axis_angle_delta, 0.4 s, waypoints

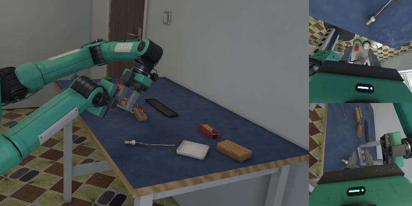R 493 342 158, -16 89 -42, 17 44 88, 26. L 508 374 148, -17 -44 -88, 94 -35 -1, 51. Camera 1106 -526 511, -44 84 -31, 87 49 9

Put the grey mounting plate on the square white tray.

right position: 1.0 -4.7 2.2
left position: 7.1 4.2 -3.0; rotation: 0.73 -0.01 0.68 11.7; gripper: 4.1
